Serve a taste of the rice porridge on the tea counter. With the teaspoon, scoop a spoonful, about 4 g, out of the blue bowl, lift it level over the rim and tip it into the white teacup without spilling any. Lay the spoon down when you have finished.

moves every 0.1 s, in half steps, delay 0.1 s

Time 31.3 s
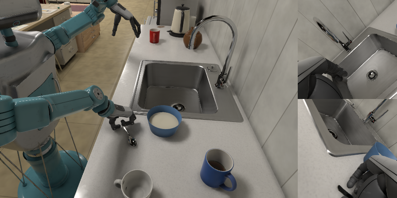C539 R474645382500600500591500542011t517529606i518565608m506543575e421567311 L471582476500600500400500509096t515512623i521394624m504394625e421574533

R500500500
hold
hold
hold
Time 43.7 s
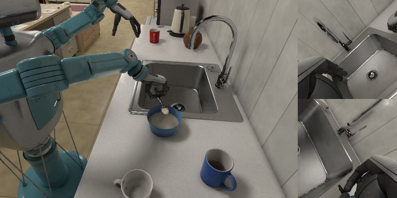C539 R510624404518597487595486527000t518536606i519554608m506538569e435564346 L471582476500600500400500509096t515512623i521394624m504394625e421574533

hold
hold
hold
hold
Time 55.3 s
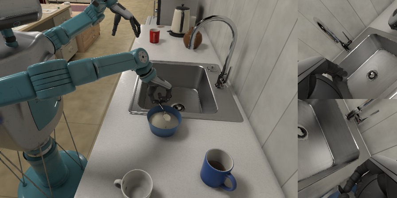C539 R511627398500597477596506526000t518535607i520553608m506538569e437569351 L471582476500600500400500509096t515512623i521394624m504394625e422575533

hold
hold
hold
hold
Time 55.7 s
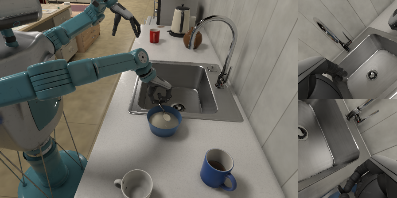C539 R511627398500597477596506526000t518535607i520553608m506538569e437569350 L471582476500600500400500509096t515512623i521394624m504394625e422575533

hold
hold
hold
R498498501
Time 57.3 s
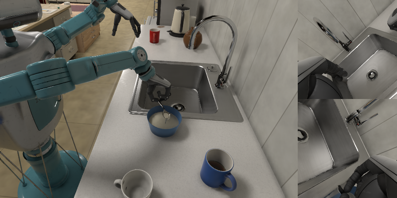C539 R511625399502598478596504527000t518535607i520553608m506538569e436568351 L471582476500600500400500509096t515512623i521394624m504394625e422575533

R499498503
R500496504
hold
R499498503
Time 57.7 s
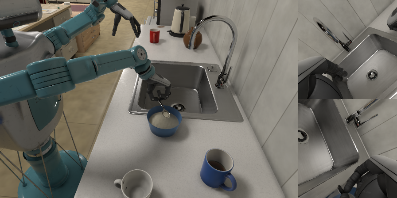C539 R511625400502598478596504527000t518535607i520553608m506538569e436568351 L471582476500600500400500509096t515512623i521394624m504394625e422575533

R498498504
hold
R499498503
R499498503
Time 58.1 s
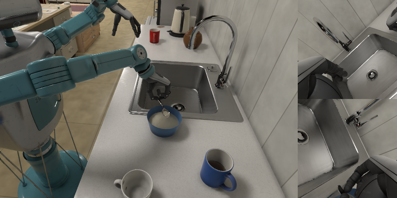C539 R511624401502598478596504527000t518535607i520553608m506538569e436567352 L471582476500600500400500509096t515512623i521394624m504394625e422575533

R500496504
hold
R499498503
R499498503
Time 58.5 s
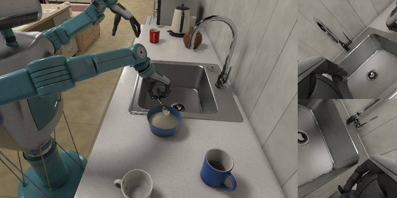C539 R511624401502598478596504527000t518535607i520553608m506538569e436567352 L471582476500600500400500509096t515512623i521394624m504394625e422575533

R499496503
R499496503
R499498503
R499500503
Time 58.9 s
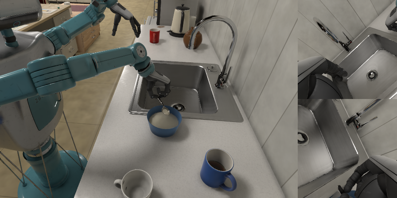C539 R510623402502597478596504527000t518535607i520553608m506538569e436567353 L471582476500600500400500509096t515512623i521394624m504394625e422575533

hold
hold
hold
hold
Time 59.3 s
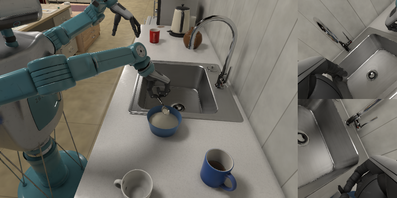C539 R510623402502598478596504527000t518535607i520553608m506538569e436567353 L471582476500600500400500509096t515512623i521394624m504394625e422575533

hold
R500500500505500502500
R500500500514500504500
R500504500524500505500
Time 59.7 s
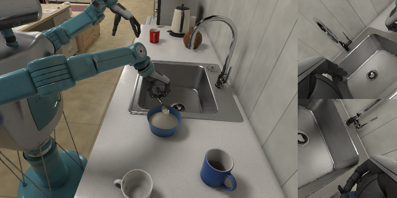C539 R510623403501598479596504527000t518535607i520553608m506538569e436567353 L471582476500600500400500509096t515512623i521394624m504394625e422575533

R500506500531500506500
R500506500534500508500
R501506497534500508500
R502506495534500508500
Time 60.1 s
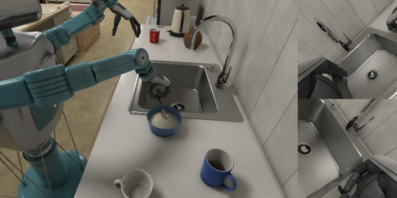C539 R510624403497600499596503528000t518535607i520553608m506538569e437571345 L471582476500600500400500509096t515512623i521394624m504394625e422575533

R501506493534500508500
R501508493534500508500
R503508489534500508500
R505512484527500508500
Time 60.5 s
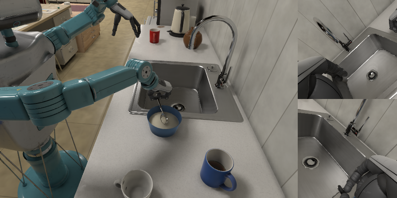C539 R510625403491597524596502528000t518535607i520553608m506538569e437577336 L471582476500600500400500509096t515512623i521394624m504394625e422575533

R507514475518500504500
R506514474504500500500
R506512474492500498500
R505508484
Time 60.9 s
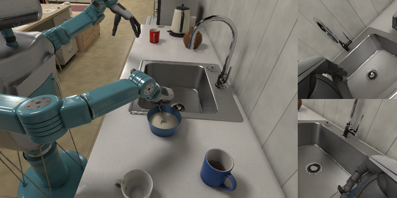C539 R511628399488592537596501528000t518535607i520553608m506538569e436583330 L471582476500600500400500509096t515512623i521394624m504394625e422575533

R502504492495500498500
R502502495
R500500496497500499500
hold
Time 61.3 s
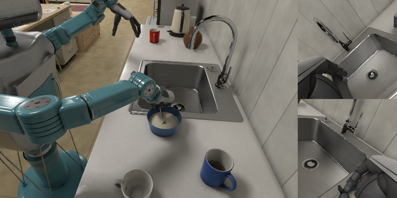C539 R512629397489594533596501528000t518535607i520553608m506538569e436583329 L471582476500600500400500509096t515512623i521394624m504394625e422575533

R498500501490500499500
R496496514451500491500
R496492525413500480500e507416606
R497488523414500478500e504426613
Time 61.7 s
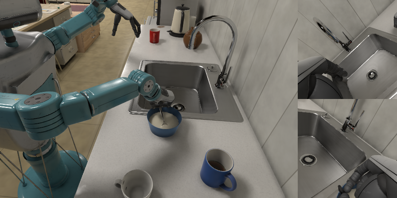C539 R511629396491598519596503528000t518535607i520553608m506538569e436579334 L471582475500600500400500509096t515512623i521394624m504394625e422575533

R499488507438500484500
R500488500
R498482505496500498500
R497482511504500500500
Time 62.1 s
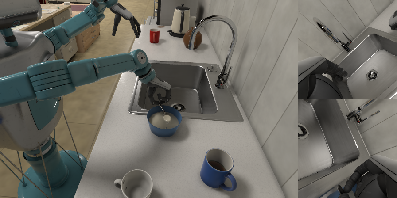C539 R512627397502597474596505527000t518535607i520553608m506538569e437569351 L471582476500600500400500509096t515512623i521394624m504394625e422574533

R497484511
R499486510
R498486508
R498486508
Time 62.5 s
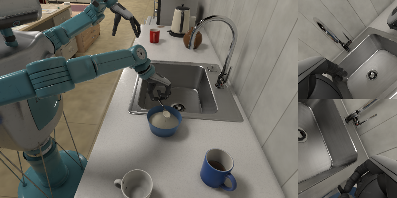C539 R511624399503597476596504527000t518535607i520553608m506538569e436567351 L471582476500600500400500509096t515512623i521394624m504394625e421574533

R498488508
R499488510
R498488508
R498488508
